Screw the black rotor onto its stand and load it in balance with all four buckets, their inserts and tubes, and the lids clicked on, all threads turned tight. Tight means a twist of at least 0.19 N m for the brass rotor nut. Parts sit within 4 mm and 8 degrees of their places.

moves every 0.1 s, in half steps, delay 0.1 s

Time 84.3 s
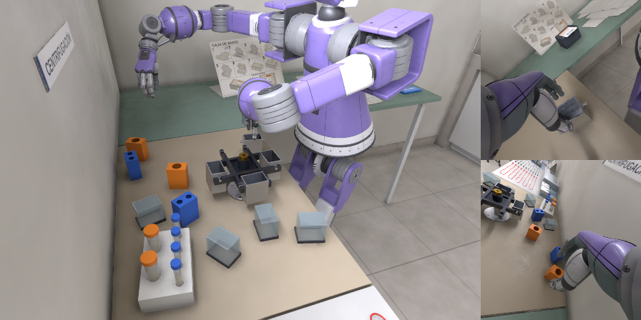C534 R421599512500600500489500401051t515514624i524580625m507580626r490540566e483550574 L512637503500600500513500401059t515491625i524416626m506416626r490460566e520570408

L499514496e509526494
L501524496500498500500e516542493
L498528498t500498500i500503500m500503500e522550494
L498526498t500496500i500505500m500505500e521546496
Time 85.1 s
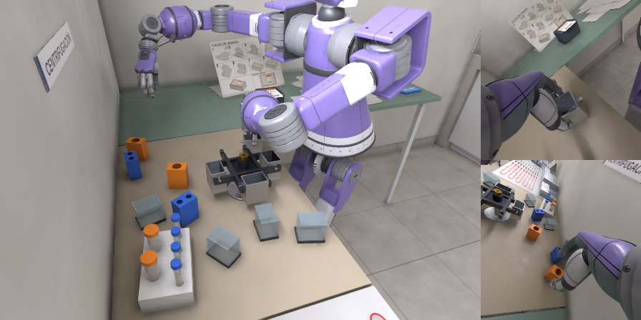C534 R421599512500600500489500401051t515514624i524580625m507580626r490540566e483550574 L512644503500600500514500401049t515486625i524422626m506422626r490460566e525582406

Lt500496500i500506500m500499500
Lt500499499i500501499m500502499
Lt500490498i499504499m500505498r500500499
Lt501481497i499508498m500510497r500500497
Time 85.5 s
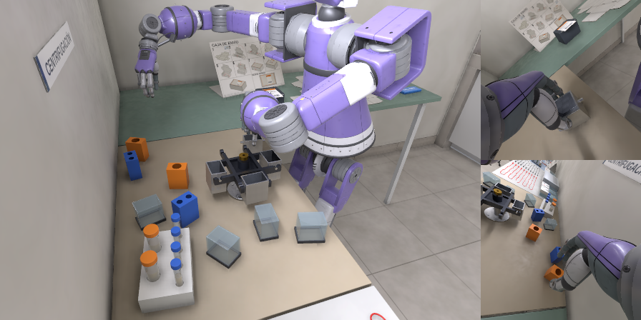C534 R421599512500600500489500401051t515514624i524580625m507580626r490540566e483550574 L512645502500600500514500401046t515485624i524425625m506424625r490460566e525582406

Lt502477496i499511498m500511497e506510499
L498492500t502479496r500500497
L497480495500498500500t502478496i499512498m500512497r500500497e510512492
L491462486500496500500
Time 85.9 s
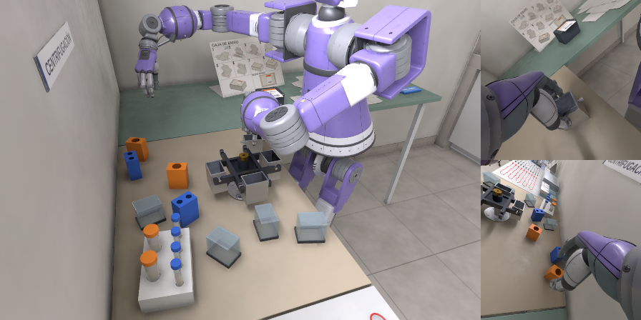C534 R421599512500600500489500401051t515514624i524580625m507580626r490540566e483550574 L512644502500600500514500401043t515483624i524426625m506425625r490460562e526583406

L484440470501494496500r500500497
L475420454501494494500
L467410442501492494500r500499497
L466412438502492492500
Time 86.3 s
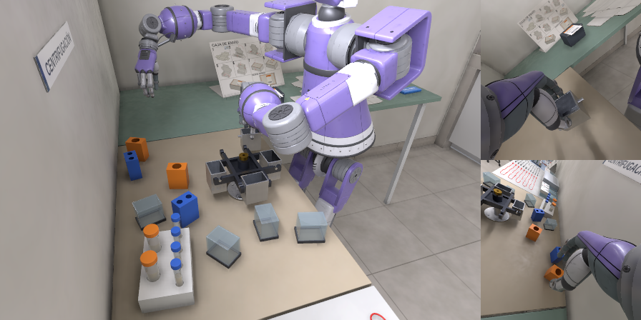C534 R421599512500600500489500401051t515514624i524580625m507580626r490540566e483550574 L508630495502600500518500402042t515484624i524426625m507426625r490460559e526575397

L461416433500490492500
L460430428500490490500m499511497r500499499
L454452419500488490500
L454474417502488490500
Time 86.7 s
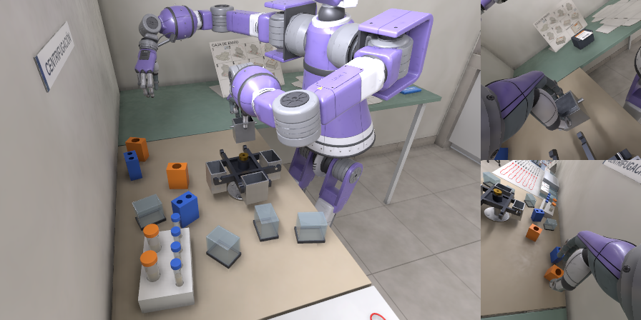C534 R421599512500600500489500401051t515514624i524580625m507580626r490540566e483550574 L500614480508600501525499403042t515484624i524426625m506426625r490458557e531566387

L461496431502490492500r499499499
L473510452501492494500
L485514474
L495512493
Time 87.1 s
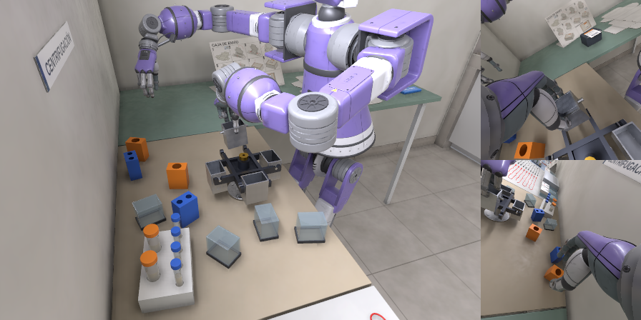C534 R421599512500600500489500401051t515514624i524580625m507580626r490540566e483550574 L493614467513599504532499405042t515484624i524426625m506426625r489457556e536567382

hold
hold
hold
hold
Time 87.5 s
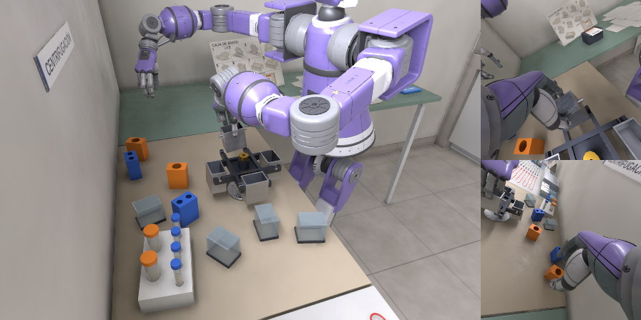C534 R421599512500600500489500401051t515514624i524580625m507580626r490540566e483550574 L493615467513599503532499405042t515484624i524426625m506426625r489457556e536567382

hold
hold
hold
hold
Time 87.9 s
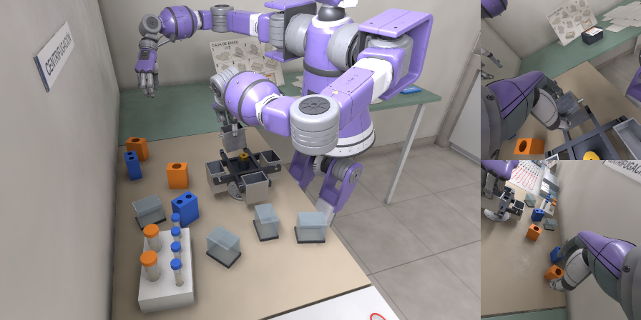C534 R421599512500600500489500401051t515514624i524580625m507580626r490540566e483550574 L493615467513599503532499405042t515484624i524426625m506426625r489457556e536567382

hold
hold
hold
hold
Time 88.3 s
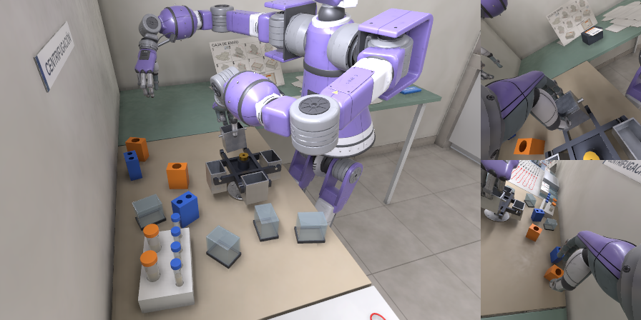C534 R421599512500600500489500401051t515514624i524580625m507580626r490540566e483550574 L493615467513599503532499405042t515484624i524426625m506426625r489457556e536567382

hold
L500508500500502498500e498498502
L498516500
L496514499
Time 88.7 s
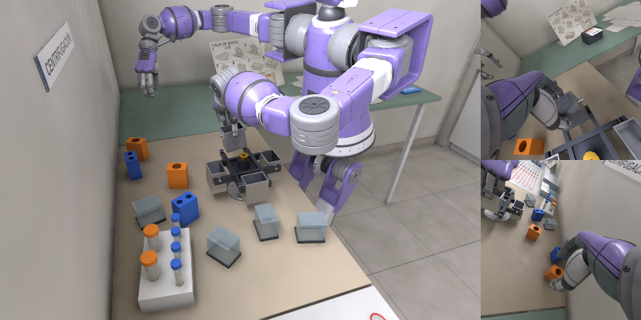C534 R421599512500600500489500401051t515514624i524580625m507580626r490540566e483550574 L493616467514599503531499405042t515484624i524426625m506426625r489457556e535567382

L496508499499500504500
L506508501495500513500
L515512505492500521500
L515520505494500517500
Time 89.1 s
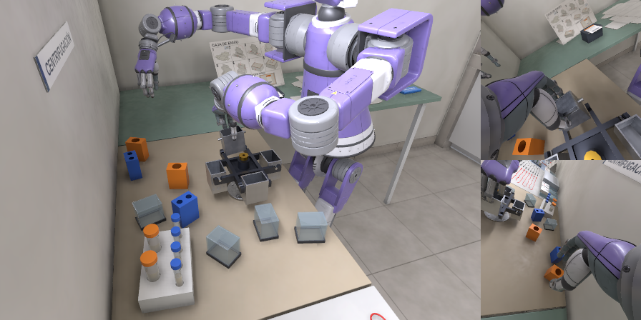C534 R421599512500600500489500401051t515514624i524580625m507580626r490540566e483550574 L493619467508600501531499405042t515484624i524426625m506426625r489457556e536567382

L509530504498500510500
L504538501
L502542500
L500540500
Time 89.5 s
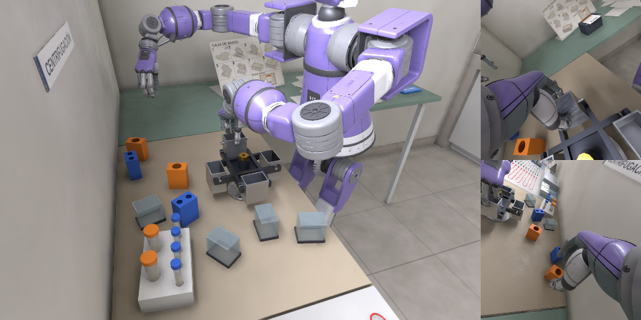C534 R421599512500600500489500401051t515514624i524580625m507580626r490540566e483550574 L495625468502600499531499405042t515484624i524426625m506426625r489457556e538572382

L500538500
L500530500
L500522500
L500510500
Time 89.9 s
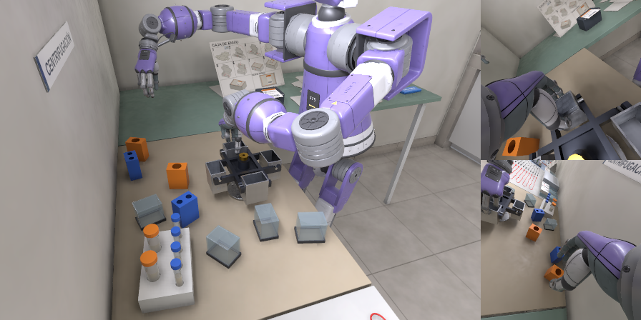C534 R421599512500600500489500401051t515514624i524580625m507580626r490540566e483550574 L495633468502600499531499405042t515484624i524426625m506426625r489457556e539576383

hold
hold
hold
Lt501486498i499507499m500507498
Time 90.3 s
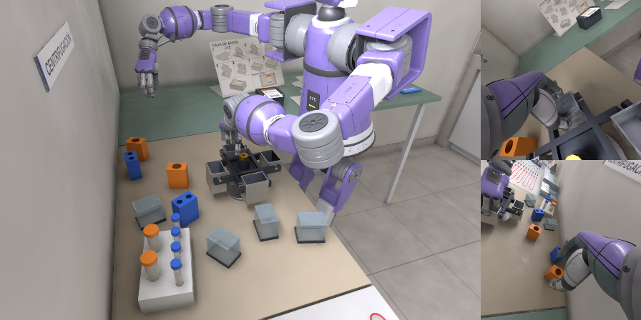C534 R421599512500600500489500401051t515514624i524580625m507580626r490540566e483550574 L495634468502600499531499405042t515484624i524426625m506426625r489457556e539576383

L500498500t500498500i500501500m500501500
L500496500t500501500i500499500m500499500
L500494500t500501500i500499500m500499500
L500482498t500502500i500498500m500498500e495482497
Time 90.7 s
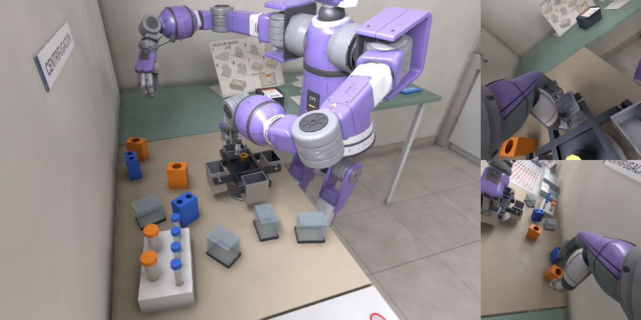C534 R421599512500600500489500401051t515514624i524580625m507580626r490540566e483550574 L495633468502600499531499405046t515486625i524425625m506425626r489457556e539576383

L497470493t500500499i500499500m500499500
L486460479500496500500t500503500i500497500m500497500
L474460458500490500500t500502500
L459474434500484500500t500501500m500497500r500502504
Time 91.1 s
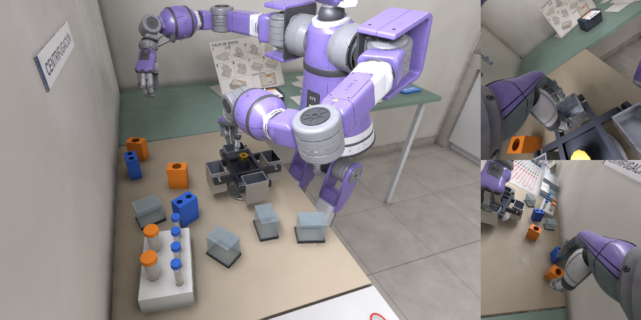C534 R421599512500600500489500401051t515514624i524580625m507580626r490540566e483550574 L493627465501600499533499406050t515487624i524422625m506422626r489457556e539570380

L446492415500480500500t500499500i500499500r501503506
L442504408500478500500r501503507
L440506406500476502500t500499500r500501506
L440508406500476502500e517494485
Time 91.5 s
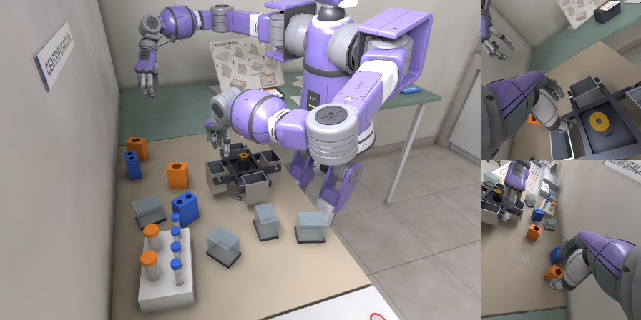C534 R421599512500600500489500401051t515514624i524580625m507580626r490540566e483550574 L482625447501600500547499412051t515487624i524421625m506420626r490460562e545569375

L438510405500478502500
L438512403500478500500r500499501
L440516406500478500500
L445520413500478502500
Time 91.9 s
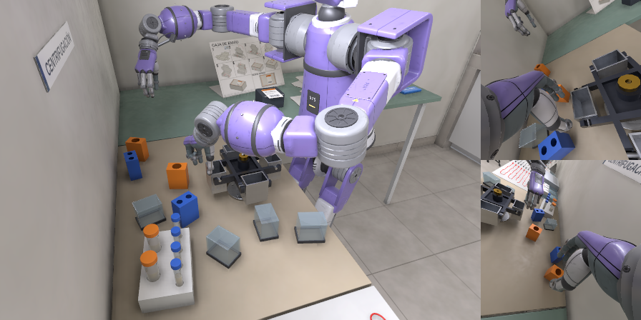C534 R421599512500600500489500401051t515514624i524580625m507580626r490540566e483550574 L469627427501600500561500420051t515487624i524421625m506420626r490460565e547570374

L451522422500480502500
L465524444498486502500
L478530467498492500500
L490526488e494506507
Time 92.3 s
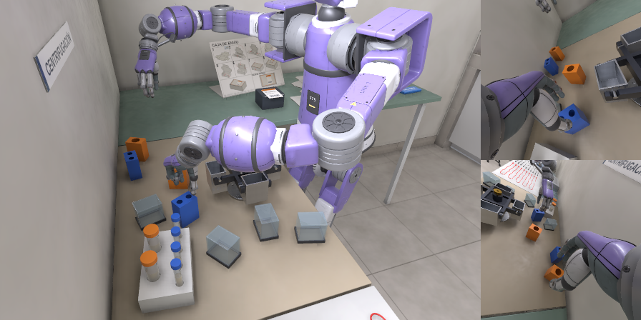C534 R421599512500600500489500401051t515514624i524580625m507580626r490540566e483550574 L460632412501600500570500429051t515487624i524421625m506420626r490459566e545573376

L496516497e498500502
hold
L500502500
hold
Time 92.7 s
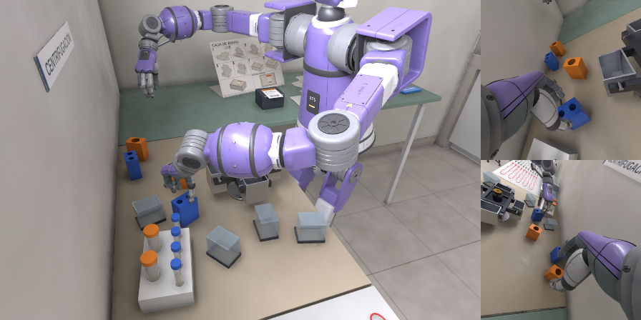C534 R421599512500600500489500401051t515514624i524580625m507580626r490540566e483550574 L459635411501600500570500429051t515487624i524421625m506420626r490459566e544573376

hold
hold
hold
hold
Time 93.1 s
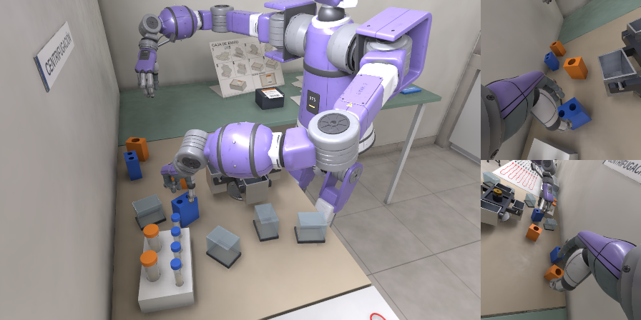C534 R421599512500600500489500401051t515514624i524580625m507580626r490540566e483550574 L459635411501600500570499429051t515487624i524421625m506420626r490459566e544573376

hold
hold
hold
hold
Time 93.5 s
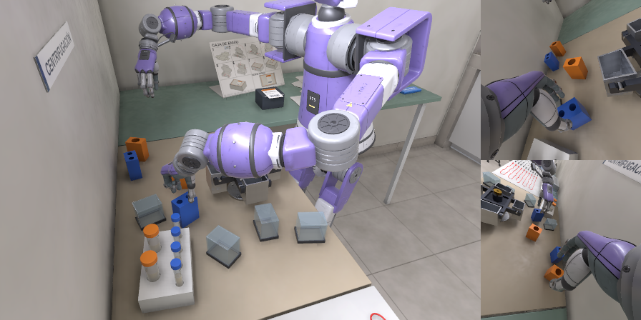C534 R421599512500600500489500401051t515514624i524580625m507580626r490540566e483550574 L459635411501600500570499429051t515487624i524421625m506420626r490459566e544573376

hold
hold
L500506500500500502500
L500512500
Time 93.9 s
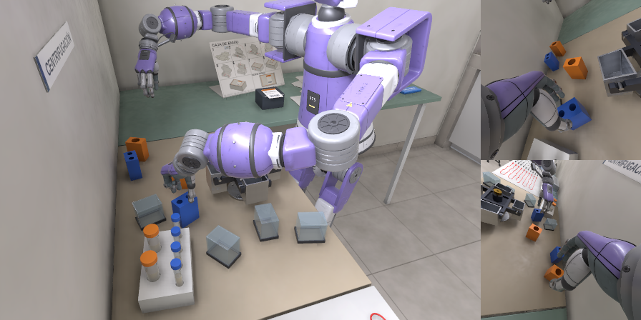C534 R421599512500600500489500401051t515514624i524580625m507580626r490540566e483550574 L459635411501600500570500429051t515487624i524421625m506420626r490459566e545573376

L500520500
L500526500t500497500i500503500m500503500
L500524500t500495500i500505500m500505500
L500518500i500505500m500505500
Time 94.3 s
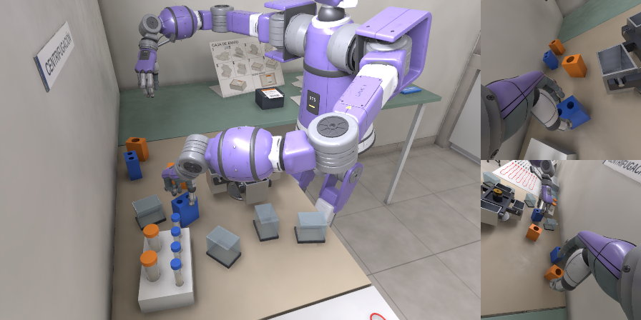C534 R421599512500600500489500401051t515514624i524580625m507580626r490540566e483550574 L459640411500600500571500429049t515486624i524422625m506421626r490459566e545576377

L500510500t500495500i500505500m500505500
L502504500500498500500t500496500i500505500m500506500
Lt499496500i500505500m500506500
L500500500t500501500i500501500m500503500
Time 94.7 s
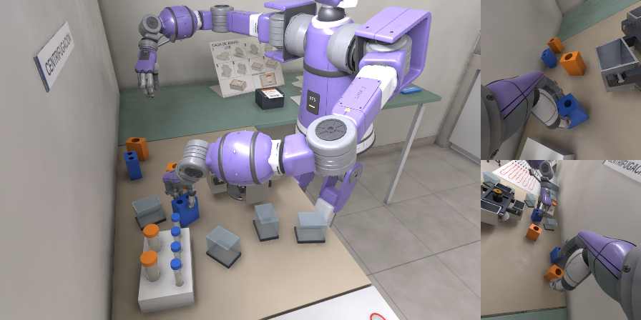C534 R421599512500600500489500401051t515514624i524580625m507580626r490540566e483550574 L459641411500600500571500430038t515481624i524428626m506428626r490459566e545576377

Lt500493499i499503499m500503499
Lt501484497i499506498m500506497r500500497
Lt502478495i499509498m500508497
Lr500500497
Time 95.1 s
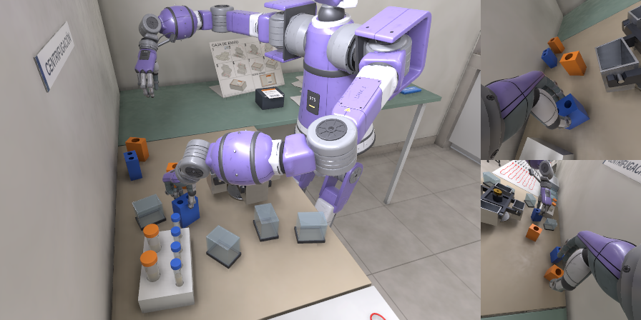C534 R421599512500600500489500401051t515514624i524580625m507580626r490540566e483550574 L459642411500600500571500430036t515480624i524429625m506429625r490459564e545577378

Lt501480495i499510498m500510497r500500497
hold
Lr500500497
hold
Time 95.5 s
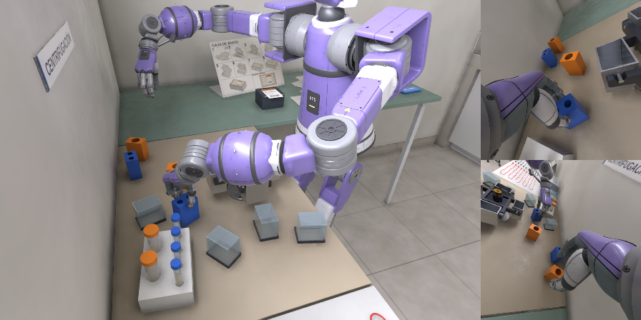C534 R421599512500600500489500401051t515514624i524580625m507580626r490540566e483550574 L459642411500600500571500430035t515479624i524429625m507429625r490459561e545577378

Lt502480496r500499497
hold
hold
Lr500499498
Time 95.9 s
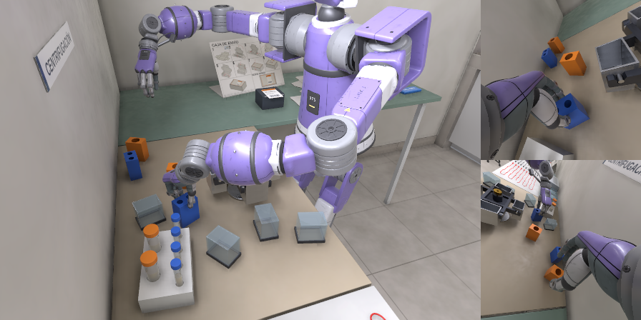C534 R421599512500600500489500401051t515514624i524580625m507580626r490540566e483550574 L459642411500600500571500430035t515479624i524429625m507429625r490458558e545577378

hold
hold
hold
hold
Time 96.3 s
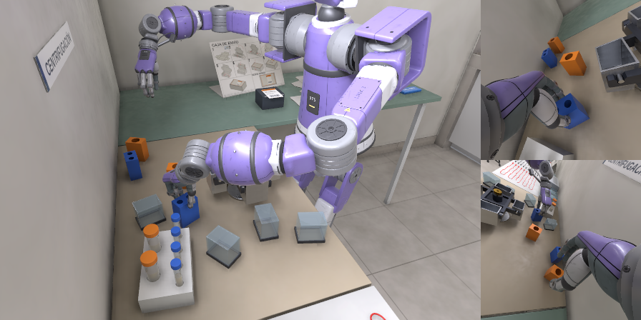C534 R421599512500600500489500401051t515514624i524580625m507580626r490540566e483550574 L459642411500600500571500430035t515479624i524429625m507429625r490458556e545576378

hold
L500498500
L500494500
L502484502
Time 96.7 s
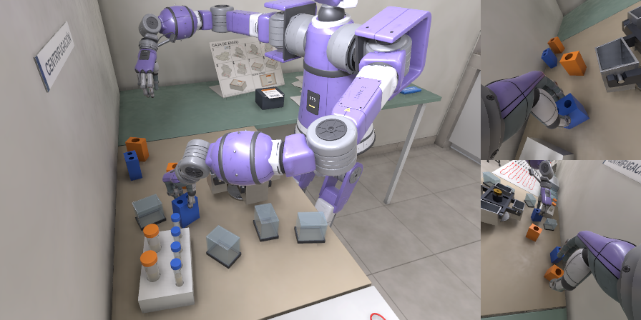C534 R421599512500600500489500401051t515514624i524580625m507580626r490540566e483550574 L459641412500600500571500430035t515479624i524429625m507429625r490458556e545576377

L505468507500502500500
L510442519502506498500
L517418528502508498500e506456483
L521406535502508498500e506448481
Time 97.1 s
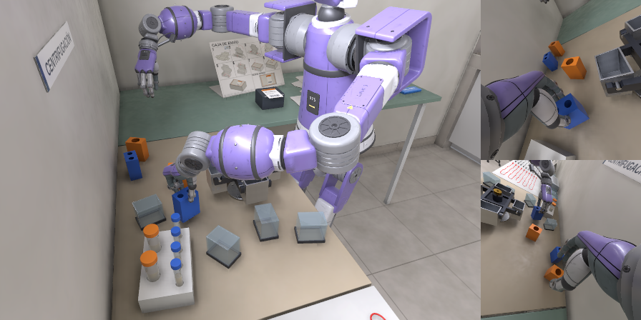C534 R421599512500600500489500401051t515514624i524580625m507580626r490540566e483550574 L461632414500600501569500428035t515479624i524429625m507429625r490458556e546571375

L524404540502510498500
L526412542503510496500
L527414547503512496500
L535436558503514495500
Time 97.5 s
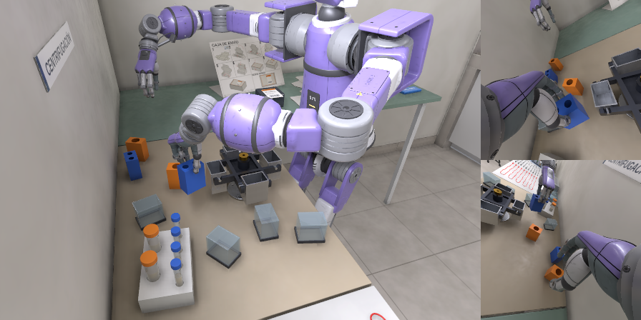C534 R421600512500600500489500401051t515514624i524580625m507580626r490540566e483550574 L466613423501600502564501423035t515479624i524429625m507429625r490458556e546562372

L543462570503516495500e491480502
L550482582503520495500e489488506
L553494587504522493500e483498511
L555500591506522493500e478504516
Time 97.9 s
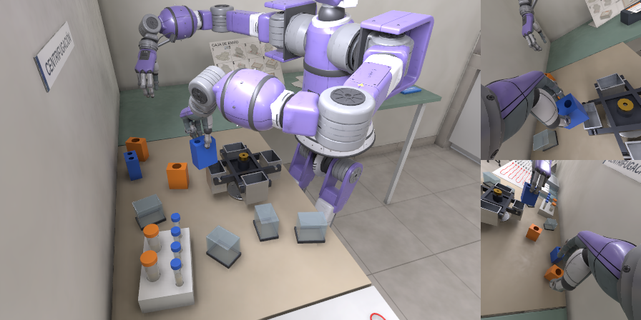C534 R421599512500600500489500401051t515514624i524580625m507580626r490540566e483550574 L476605438505600503553500415035t515479624i524429625m507429625r490458556e544559373

L554502593506522493500
L555502591504522493500
L553504589504522493500
L541508568503518495500
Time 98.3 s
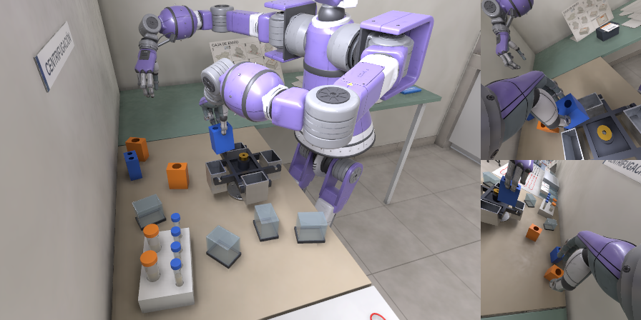C534 R421599512500600500489500401051t515514624i524580625m507580626r490540566e483550574 L487606458511599505539500408035t515479624i524429625m507429625r490458556e538561378

L529514547501512496500
L515516526
L506514509
L500508500502500500500
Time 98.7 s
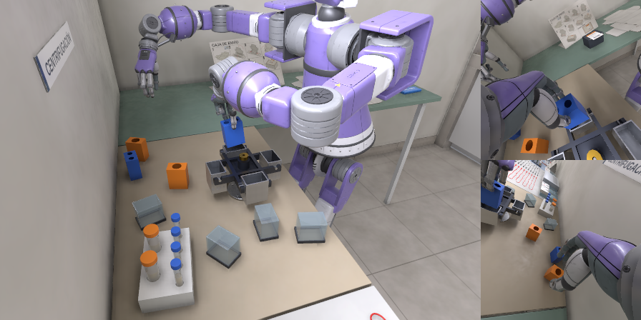C534 R421599512500600500489500401051t515514624i524580625m507580626r490540566e483550574 L492609467513599504532500405035t515479624i524429625m507429625r490458556e535563381

hold
hold
hold
L500508500500500498500
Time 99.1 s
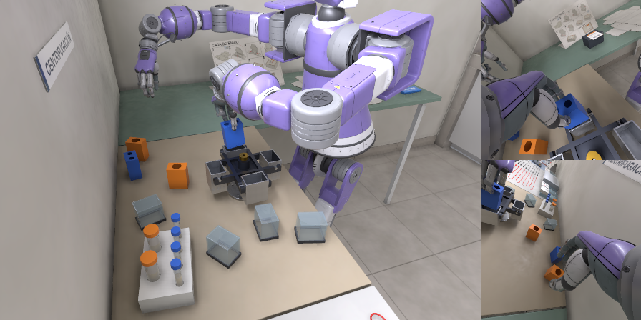C534 R421599512500600500489500401051t515514624i524580625m507580626r490540566e483550574 L492609466513599505532500405035t515479624i524429625m507429625r490458556e535563381

L500518502498498498500e497500504
L498516502
L496508499497500504500
L506508501495500513500
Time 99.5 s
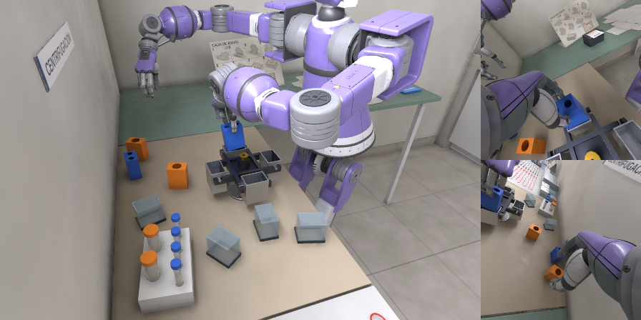C534 R421599512500600500489500401051t515514624i524580625m507580626r490540566e483550574 L492612467514599504533499406035t515479624i524429625m507429625r490458556e535564382

L517512506494500521500
L517520506494500519500
L512530502498500510500
L506542501499500504500t503480495m499510497r500499500
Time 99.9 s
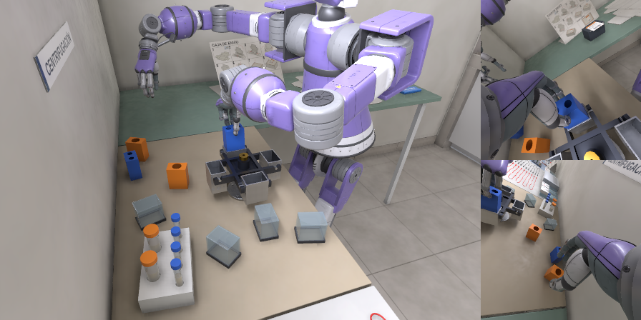C534 R421599512500600500489500401051t515514624i524580625m507580626r490540566e483550574 L494616467502600500533499406035t515479624i524429625m507429625r490458556e537564380

L500548500
L500548500
L500546500
L500536500
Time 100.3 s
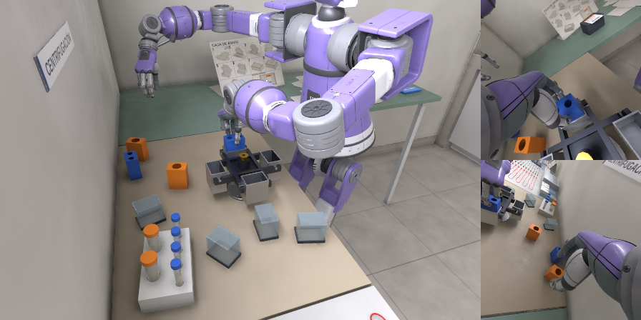C534 R421599512500600500489500401051t515514624i524580625m507580626r490540566e483550574 L495625467501600500533500406035t516479624i524429625m506429625r490457556e538570381

L500524500
L500512500
hold
hold
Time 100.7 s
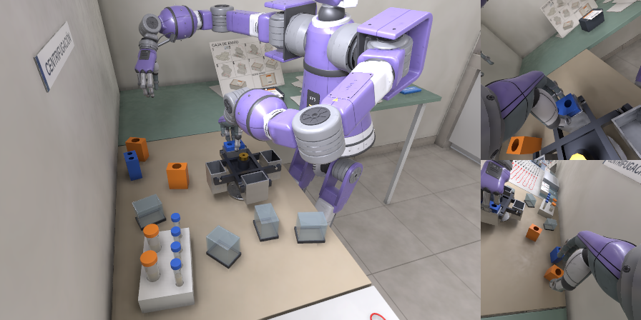C534 R421599512500600500489500401051t515514624i524580625m507580626r490540566e483550574 L494629468501600500533500406035t516479624i524429625m506429625r490457556e538572381

R491512492 Lt501482496i499509498m499509497
R483526484500502500500 L502502498t501492499i500504499m500504499
R467550471e470502469 Lt500501500i500499500m501500500
R455568460500504500500 L500498498i500499500m500499500
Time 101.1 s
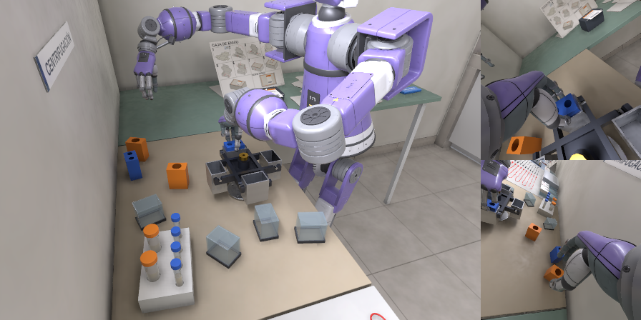C534 R419603510500600500488500401051t515513624i524580625m507580626r490540566e480551571 L495629467501600500533500406036t516480624i524429625m506429625r490457556e538572381

R449578453 L500486498t500501500i500498500m500498500
R447588448500506500500 L502474492500498498500t500496500i499502500m500501500r500503510
R449582451500506502500 L504460472500492500500t500487498i499506499m500506499r500503508e514470474
R454580456 L509454449500486500500t501481496i499510498m500510497r500501504e533464458
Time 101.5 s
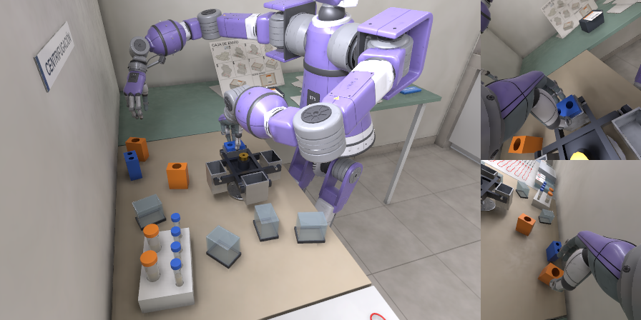C534 R408620500501600500485500401051t515514624i524580625m507580626r490540566e469556557 L495626466501600500534500406036t516479624i524428625m506428625r490459561e540568379

R468568469500502502500 L516462426500478500500t501480495i499510498m500510497r500500497e558470447
R479552481 L519472408500474500500t499507501i501496501m500496501r500500503e578476441
R491536492502502502500 L521480398500470500500e590480441
R498522498 L520482396500470500500e595480448
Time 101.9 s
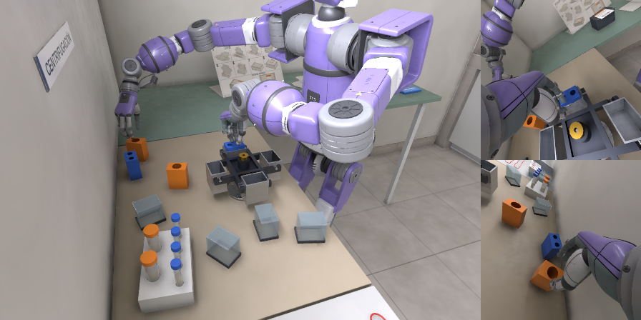C534 R402634494500600500484500401051t515514624i524580625m507580626r490540566e465562547 L498618449501600500549500413018t516467622i523434625m506434624r490460563e555563367

R500508500 L520482396500470500500t500506501i500498500
L519484398500472498500
L519484398498472498500
L518482395498470500500
